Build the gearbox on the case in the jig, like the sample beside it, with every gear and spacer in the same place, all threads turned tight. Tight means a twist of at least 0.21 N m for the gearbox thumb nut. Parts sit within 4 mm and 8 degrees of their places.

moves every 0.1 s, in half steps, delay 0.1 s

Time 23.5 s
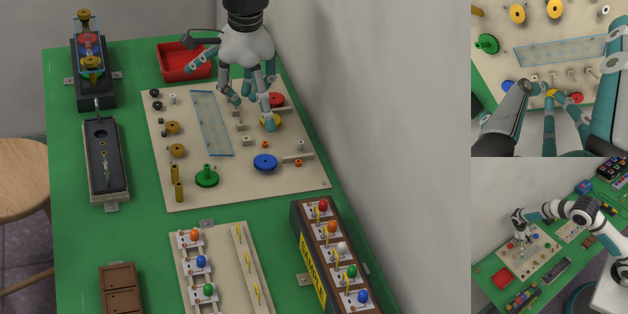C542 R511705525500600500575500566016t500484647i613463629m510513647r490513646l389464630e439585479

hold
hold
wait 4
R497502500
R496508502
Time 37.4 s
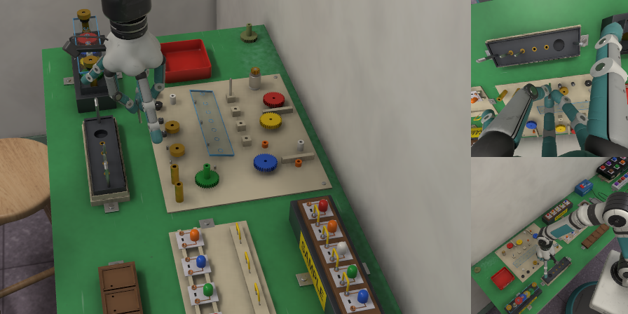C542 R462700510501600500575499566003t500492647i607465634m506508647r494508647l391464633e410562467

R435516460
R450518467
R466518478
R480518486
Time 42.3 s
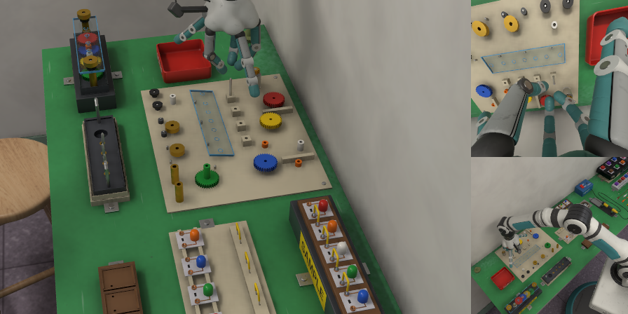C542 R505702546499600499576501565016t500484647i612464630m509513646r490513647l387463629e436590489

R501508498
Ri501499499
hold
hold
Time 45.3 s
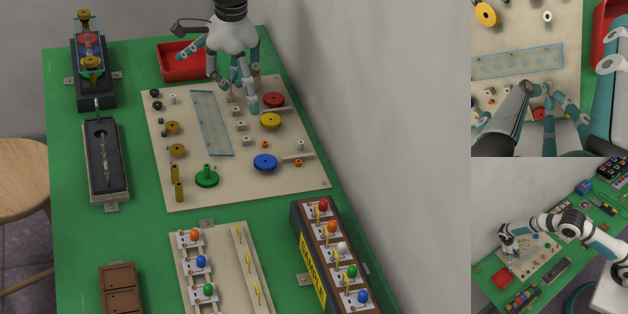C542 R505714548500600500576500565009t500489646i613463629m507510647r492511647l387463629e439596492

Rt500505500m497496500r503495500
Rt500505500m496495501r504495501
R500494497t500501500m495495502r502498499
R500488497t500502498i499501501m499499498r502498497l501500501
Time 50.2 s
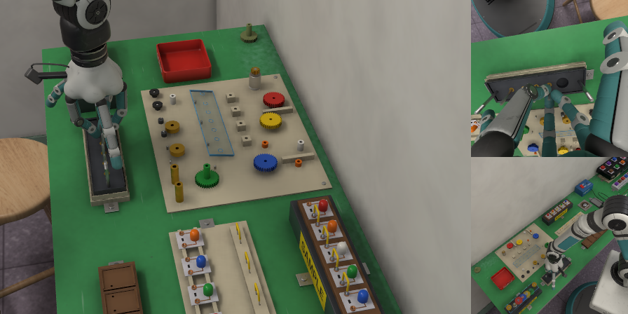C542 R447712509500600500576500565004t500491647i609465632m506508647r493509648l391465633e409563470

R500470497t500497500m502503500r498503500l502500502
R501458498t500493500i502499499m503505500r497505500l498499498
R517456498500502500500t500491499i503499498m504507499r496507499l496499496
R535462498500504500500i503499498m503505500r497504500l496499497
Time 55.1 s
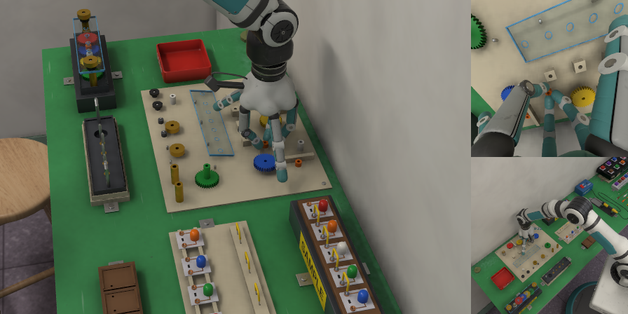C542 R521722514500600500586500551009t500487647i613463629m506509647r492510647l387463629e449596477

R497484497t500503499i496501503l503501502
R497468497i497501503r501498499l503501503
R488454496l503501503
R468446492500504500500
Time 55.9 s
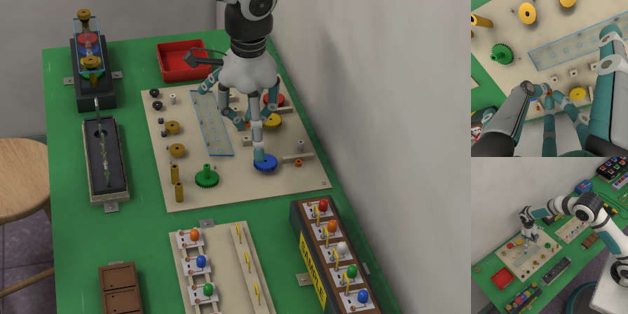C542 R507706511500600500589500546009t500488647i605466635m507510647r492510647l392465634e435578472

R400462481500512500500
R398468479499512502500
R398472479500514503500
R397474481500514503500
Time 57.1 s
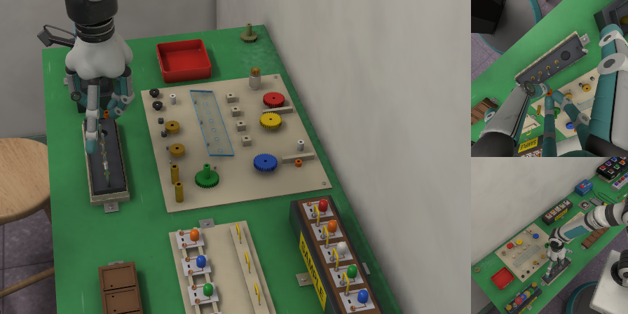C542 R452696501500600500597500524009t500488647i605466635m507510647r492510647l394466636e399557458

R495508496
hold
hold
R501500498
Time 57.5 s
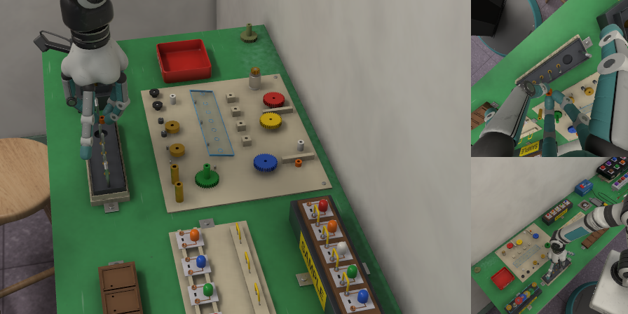C542 R450698501500600500597500523009t500488647i605466635m507510647r492510647l394466636e400557459

hold
hold
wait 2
R498502499
R497508500
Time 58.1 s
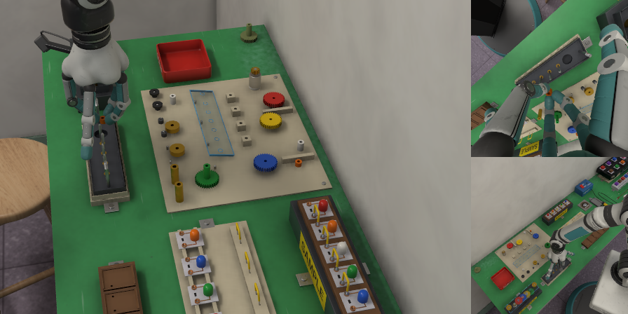C542 R451698501500600500597500523009t500488647i605466635m507510647r492510647l394466636e400558459

R493516505
R491522508
R493522505
R496522499
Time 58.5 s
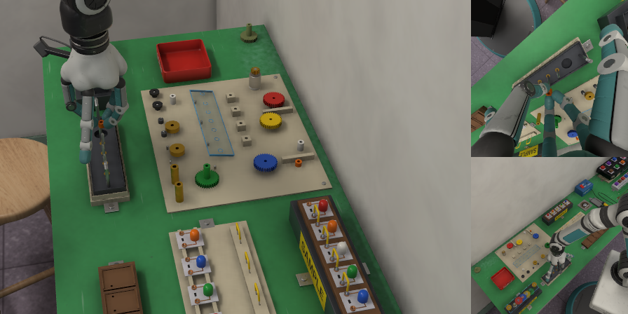C542 R449702503500600500597500523009t500488647i605466635m507510647r492510647l394466636e402558461

R500518497
R500512497
R500510497
R500514497
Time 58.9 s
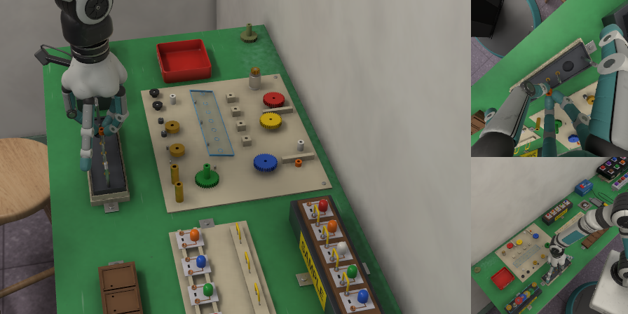C542 R449706503500600500597500523009t500488647i605466635m507510647r492510647l394466636e405560464

R500520497
R498526496
R498530496
R497528495
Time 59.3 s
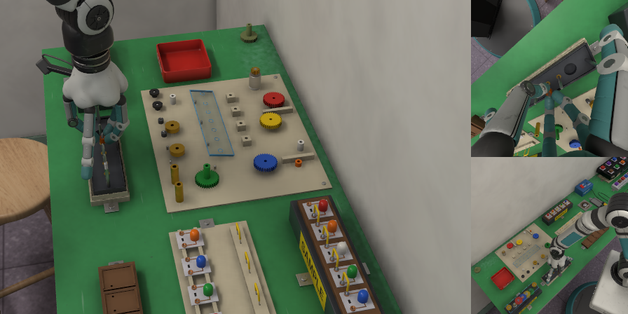C542 R449711502500600500597500523009t500488647i605466635m507510647r492510647l394466636e408561467

R498520496r500497499
R498512496
R500504497
R500500497
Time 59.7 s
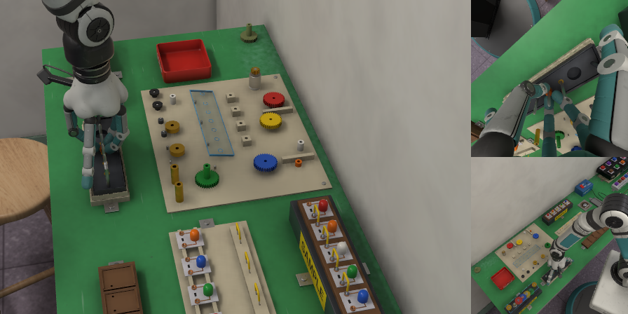C542 R449716502500600500597500523009t500488647i605466635m507510646r492510647l394466636e411564470

hold
hold
Rt500501499m500499500r501499499l498499499
R500498497500502500500t500501500m500499500r501500500l499500500
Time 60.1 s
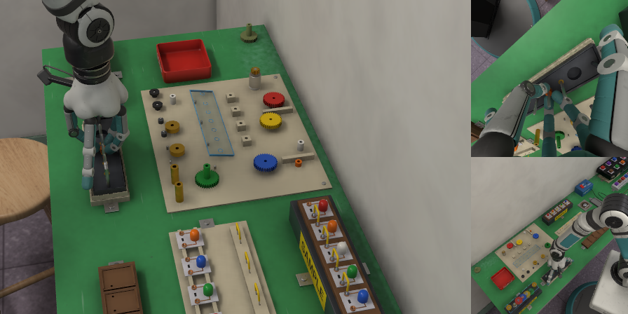C542 R449716502500600500597500523009t500488647i605466635m507510646r491510647l394466636e412564470

Rt500499500m500501500r500501500
Rm500501500r499501500
R500492497t500499500m501501500l501500501
R500482497t500498500m501502500r498501500
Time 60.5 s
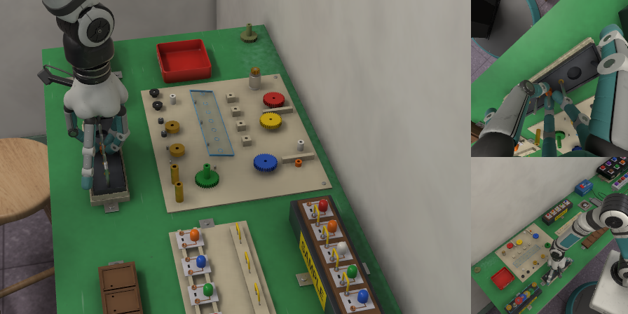C542 R449715502500600500598500522011t500486647i605466635m507511647r491511647l394466636e412564470

R500466497t500495500m503504500r497504500l499500499
R500454500t500495500i504499497m503504500l496499497
R503450505500494500500i505498496l494498495
R511452514500484500500i505498496m502502500r500502500l494498495
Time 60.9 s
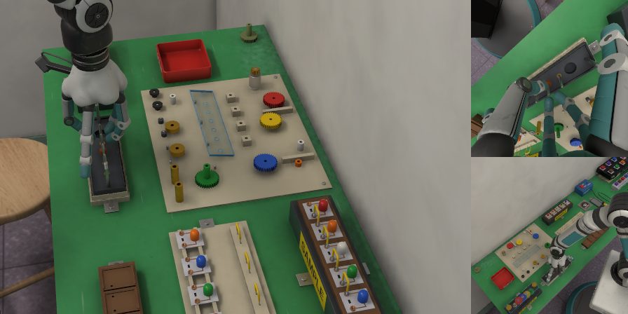C542 R449708502500600500597500523020t500482647i607465633m510514647r489514647l393465634e407561466

R525464536500466500500t500500499i504499497
R540478556500450500500l498499498
R550492572500438500500
R557500579500430500500
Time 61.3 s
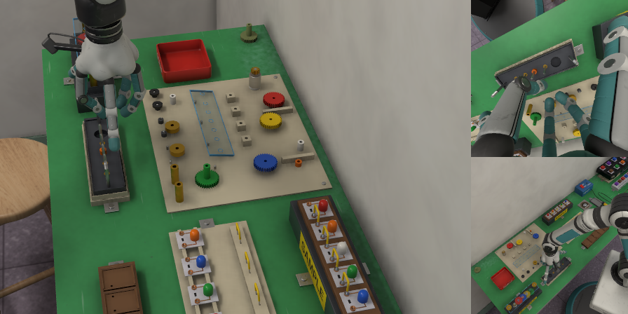C542 R455701512500600500587500550022t500481646i612464630m511515647r489515647l388464630e406561466

R559508583500426500500l499500499
R559512583500426500500
R557516579501428498500
R552518573503432500500
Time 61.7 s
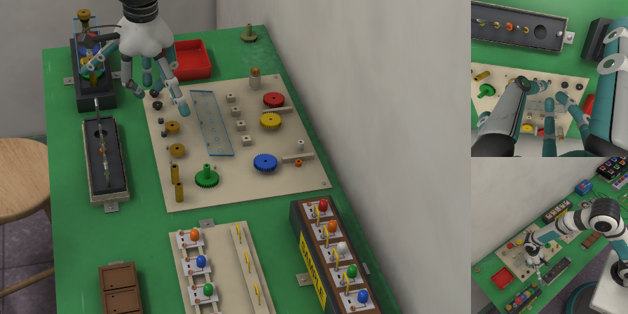C542 R468704531500600499548501588022t500481646i612464630m511515647r489515647l387464629e416568478

R543518561503444500500
R535520549501456498500
R523520532501470498500
R512518517501482498500
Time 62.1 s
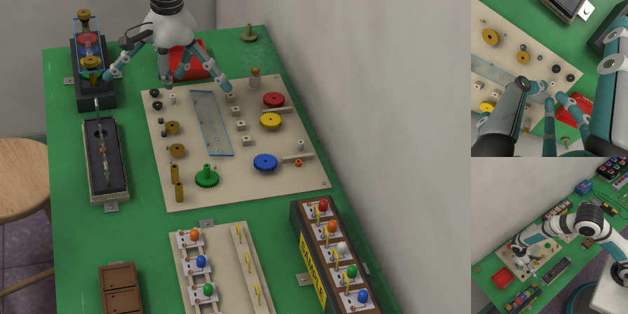C542 R477708544500600500510500599022t500481646i612464630m511515647r489516647l387464629e423578487

R505512507501492498500
R502506501i500500499
R500502497
hold
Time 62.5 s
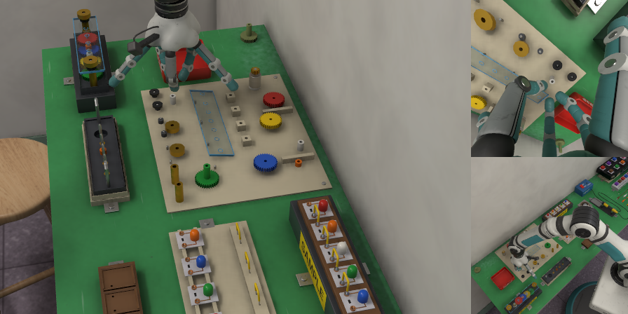C542 R478711546500600500505500600022t500481646i612464630m511515647r489516647l387464629e425581490

hold
Ri500500501
hold
Ri500500501
hold
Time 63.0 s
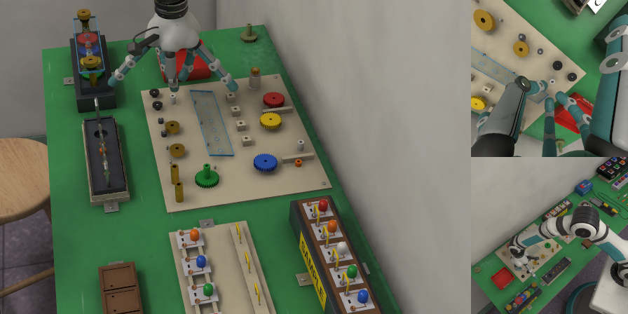C542 R478711545500600500505500600022t500481646i613463629m511515647r489516647l387464629e425581490

hold
R498504499
R497510497
R494520498i502499498
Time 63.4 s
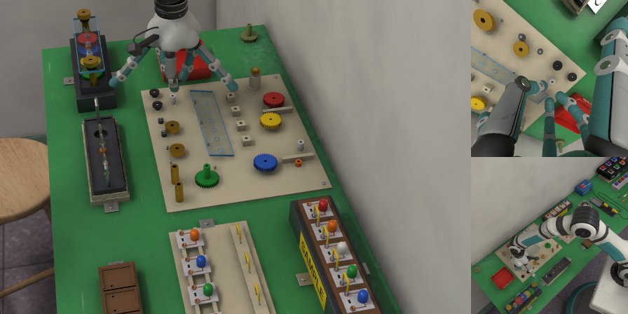C542 R478712545500600500505500600022t500481646i611464631m511515647r489516647l387464629e425581490

R488528498
R488532498
R494530498
R498522499
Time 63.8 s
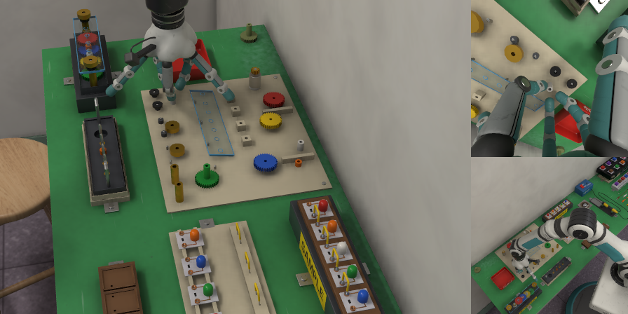C542 R476717545500600500505500600022t500481646i613463629m511515647r489516647l387464629e426583492

R500514497
R500506497
hold
hold
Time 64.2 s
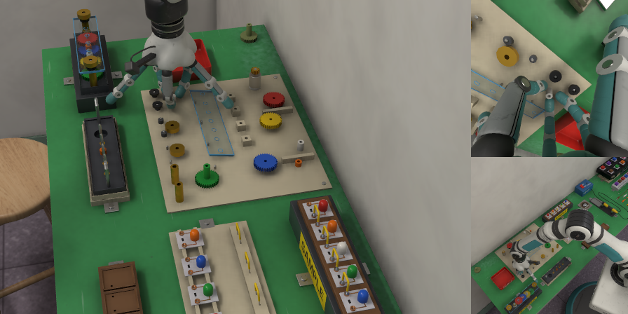C542 R476721545500600500505500600022t500481646i613463629m511515647r489516647l387464629e427585493

Rt500501500m499499500r501498500
Rt500504500m497496500r503496500
Rr503496500
Rt500504501m497496500r503495500
Rt500504501m497496500r503495500
Rt500505500m497496500r504495500
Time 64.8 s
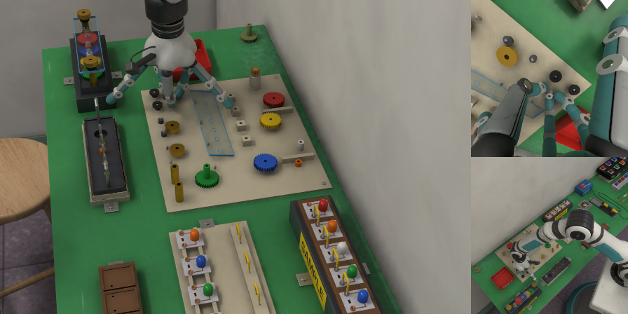C542 R476721545500600500505500600013t500485647i613463629m509512647r492512647l387464629e427585493

Rm497495499
Rm499498499r502497498
Rt500505497i498501502m497497497r503495496l503501502
Ri496501504l505501504
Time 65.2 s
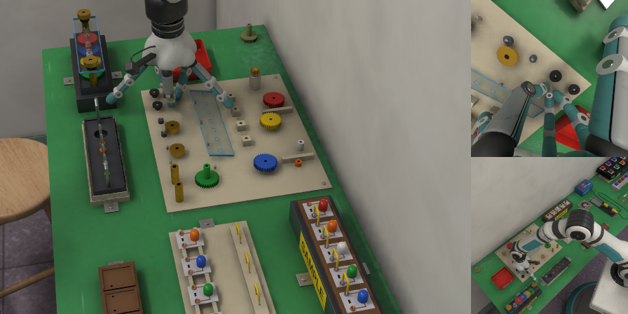C542 R476721546500600500505500600009t500487648i613463629m507509647r493509648l387464629e427585493

R498496499i495502504r503496497l506502505
R498490499i496501504m498498499
R500482497l505501504
R500468497l505501504
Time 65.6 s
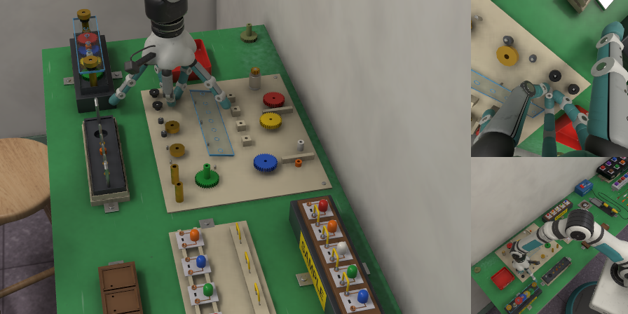C542 R476721546500600500505500600008t500487647i607465635m507509647r493509647l393465634e427585493

R498454493500502500500
R485446480500510500500i499501501m497497498l503501502
R473444463500520500500
R462448449500528500500
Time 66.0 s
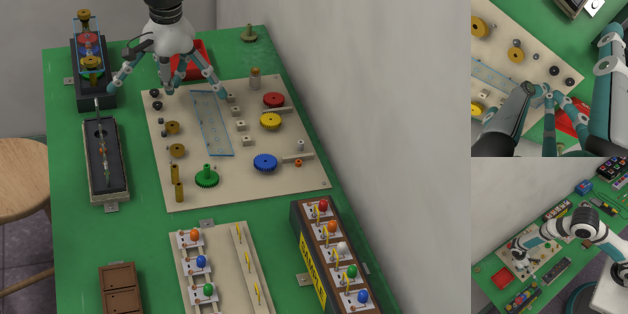C542 R475712544501600500508500600008t500488647i607465634m507509647r493509647l398466638e424579489

R457454439500532503500
R455462435500536503500
R455466435500536500500
R452470435500536500500
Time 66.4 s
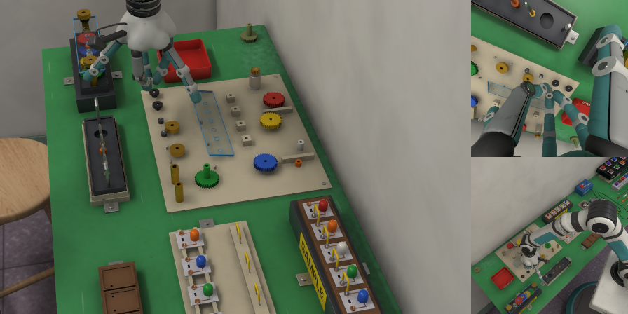C542 R466702532500600501531499595008t500488647i606466635m507509647r493509647l399467638e415569479

R452474435499536502500
R455480438499534502500
R460484442499532502500
R465490451500528500500
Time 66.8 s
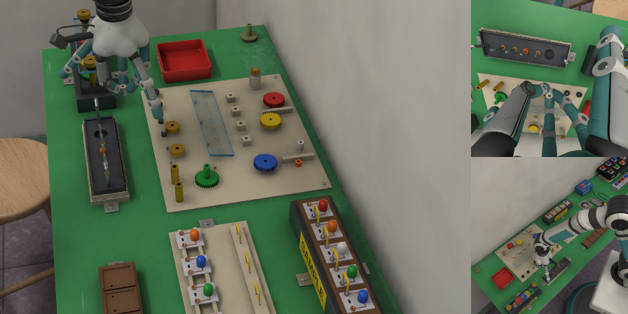C542 R456697518500600500555499583008t500488647i606466635m507509647r493509647l399467638e406561468

R472496459500522500500
R480504471499516502500
R488508480499510502500
R493508489
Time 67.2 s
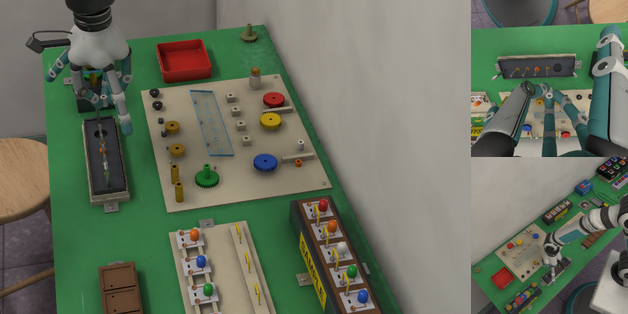C542 R450696510500600500569500572008t500488647i606466635m507509647r493509647l399467638e401558462

R498506496
R500504497500500500500r502495498
hold
hold
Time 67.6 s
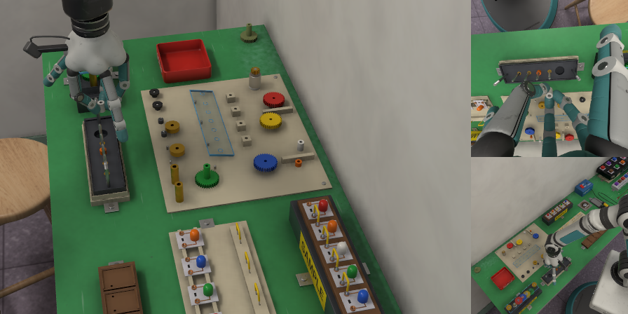C542 R449698509500600500570500571008t500488647i606466635m507509647r493509647l399467638e401558462

hold
hold
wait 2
R498502499
R496508499
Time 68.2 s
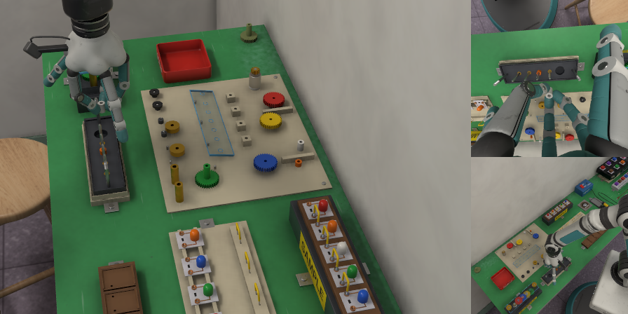C542 R449698509500600500570500571008t500488647i606466635m507509647r493509648l399467638e401558462

R491516498
R488522496
R491524495
R497522497
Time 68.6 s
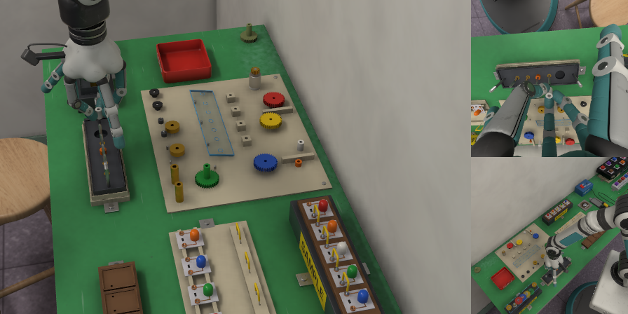C542 R447702509500600500570500571008t500488647i606466635m507509647r493509648l399467638e402559464

R498516499
R501512498
R500512497
R500514497
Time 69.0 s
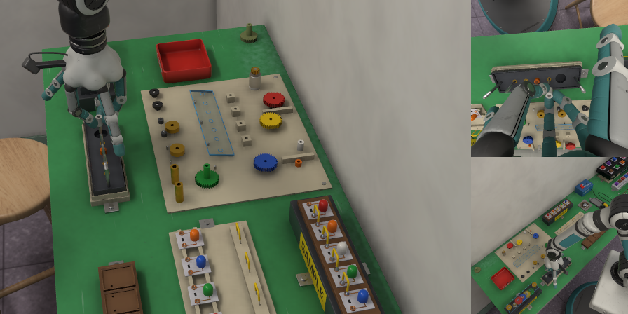C542 R447706509500600500570500571008t500488647i606466635m507509647r493509648l399467638e405560467

R500522497
R501530498
R501532498
R501530498
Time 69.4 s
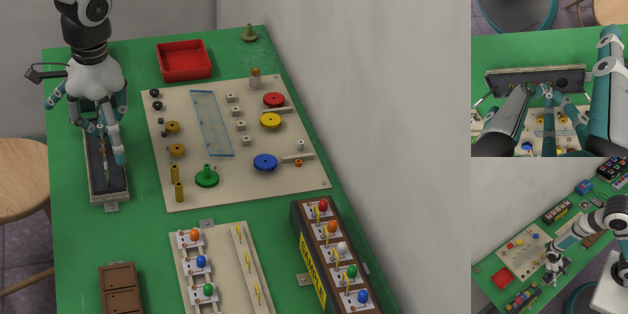C542 R447712509500600500570500571008t500488647i606466635m507509647r493509648l399467638e408562470

R500522497
R500512497
R500504497
hold
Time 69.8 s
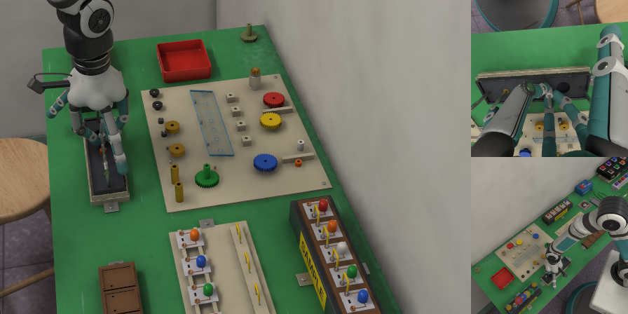C542 R447716509500600500570500571008t500487647i606466635m507509647r493509648l399467638e412565473

hold
hold
Rt500502499m499499499r502498499
R500498497500502500500t500499500m500499500r500499500
Rm500501500r500501500
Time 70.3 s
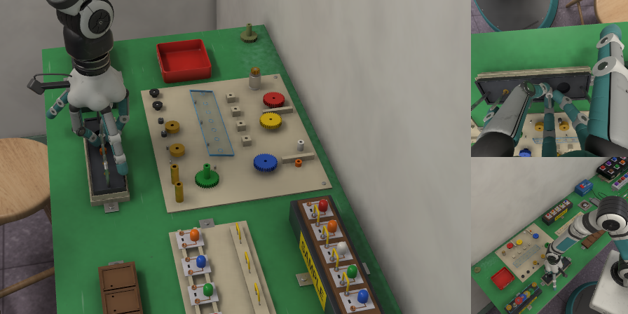C542 R447716509500600500571500571009t500487647i606466635m507510647r493509648l399467638e412565473

R498498499501502498500m500501500r499501500
R498492499t500499500m501501500
R500482497m501501500r499501500
R500468497t500495500m503504500r497504500
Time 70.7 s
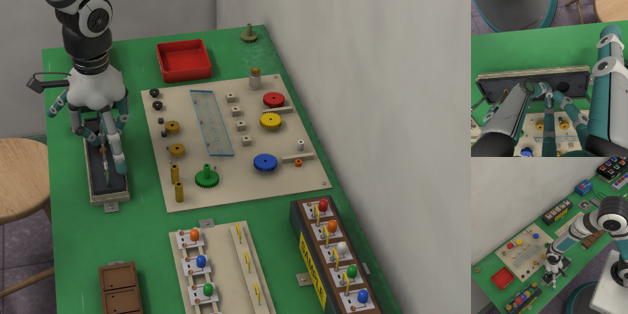C542 R447715509501600500571499570012t500485648i606466635m508511647r492511648l399467638e410564472

R500454497t500495499i503499497m504505499r496506499l494498496
R504444501i505498496r497505499l492497494
R513440506499502502500i505498495m502503500r499503499l492498493
R533450519499506502500i504498496l494498495
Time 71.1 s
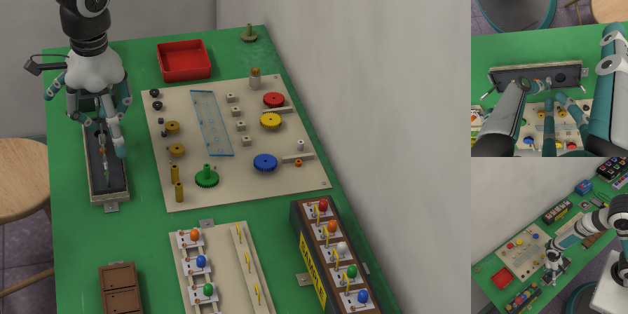C542 R448705509501600500572499570022t500481647i609465633m511515646r488515647l393465634e406561467

R552462534500510500500
R570472547500512500500
R582480554500514500500i501500499
R587488558500516500500
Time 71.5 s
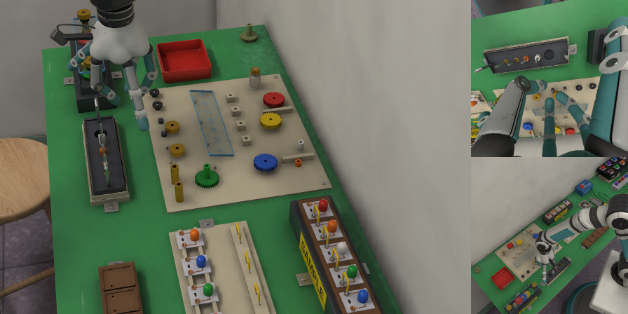C542 R461697518500600500577500564023t500480647i612463630m512516647r489516647l388463629e407562468

R587492558500514500500
R587494558501514498500
R587498558501514498500
R587502558501514498500l500500499
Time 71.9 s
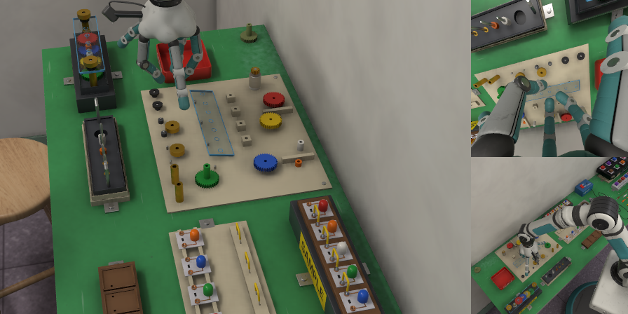C542 R482696533500600499584501554023t500480647i612463629m512516647r489516647l388463630e421572479

R587504558501516498500
R584508558501516498500l499500499
R584510558501514498500
R582514554501512498500l498499498
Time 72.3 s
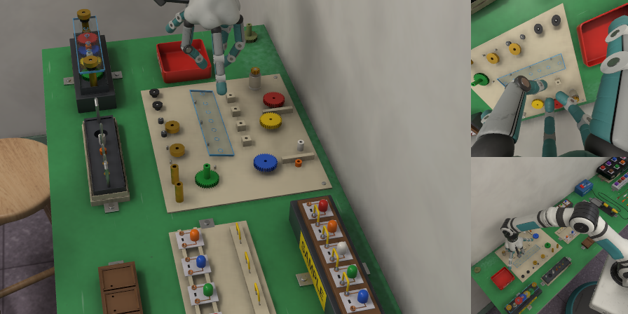C542 R498698545500600499589501545023t500480647i612463629m512516647r489516647l390464632e430582486

R576516549501512498500l496499496
R563518540503512500500
R549518532503508500500
R530518520503504497500
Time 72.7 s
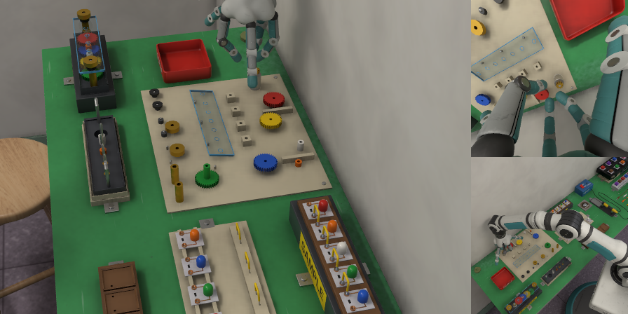C542 R514702555499600500593501537023t500480647i612464629m512516647r489516647l389464631e441600494

R517518511503502497500
R507514503501502498500
R503508500
hold
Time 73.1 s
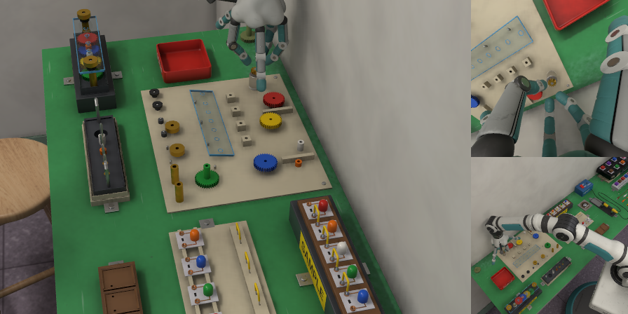C542 R517706558500600500594500535023t500480647i612464629m512516647r489516647l389464631e444608496

hold
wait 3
Rt500497500m502503500r498503500
R500498497500502500500t500495500m503505500r496504500
Rt500495500r497504500
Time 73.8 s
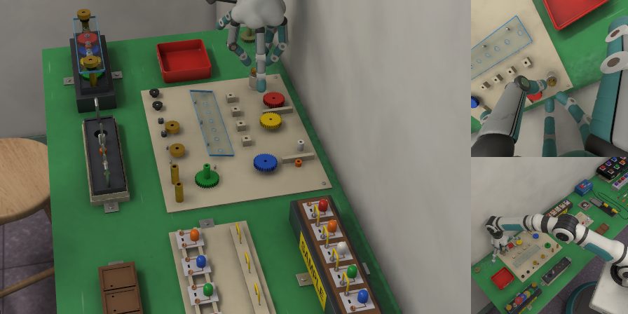C542 R517706558500600500594500535025t500480647i612464629m512516647r488516647l389464631e444608496

hold
R498502499m501501500
R498506499500498500500
R496512502
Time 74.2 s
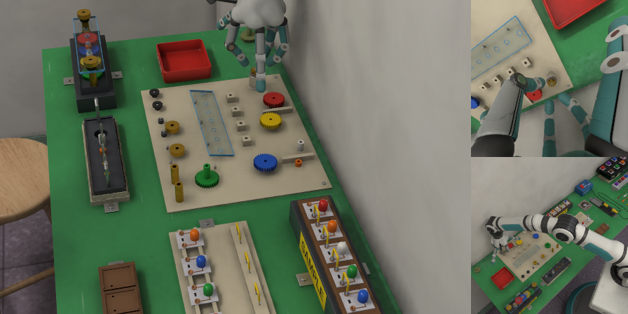C542 R517707558500600500594500535034t500475647i612464629m514520647r485520647l389464631e444608496

R496518505
R496528505
R497534503
R498532499
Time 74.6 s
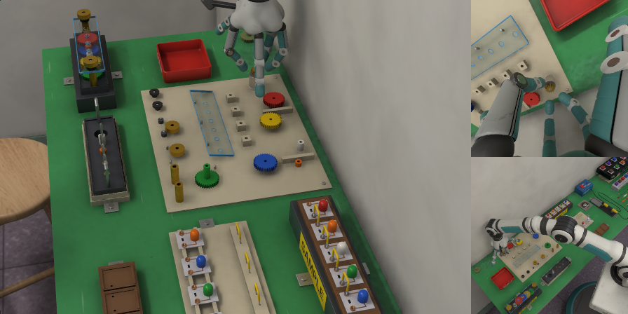C542 R517711559500600500594500535034t500475647i612464629m515520647r485520647l389464631e444611497

R500524497
R500516497
R500508497
hold
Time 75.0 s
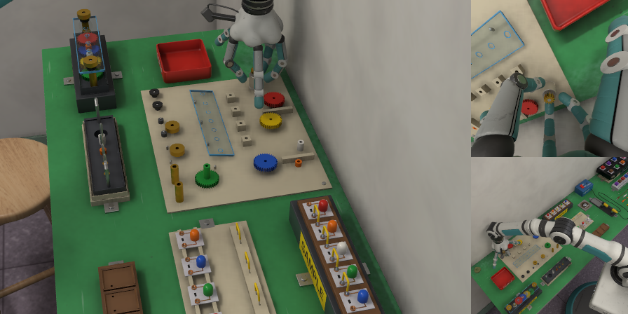C542 R517717560500600500594500535034t500475647i612464629m515520647r485520647l389464631e445614498

hold
hold
Rt500504500m498497500r502497500l498499498
Rt500505500m497496500r503496500
Rt500505500m497496500r503496500
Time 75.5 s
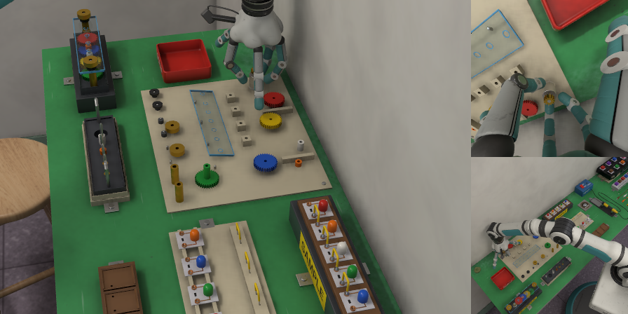C542 R517718559500600500594500535031t500477647i612464629m514519647r486519647l389464631e445615498

Rt500505500m497496500r503495500
Rt500505500m497496500r503495500
Rt500505500m497496500r503495500
Rt500502499m499499499r501498499
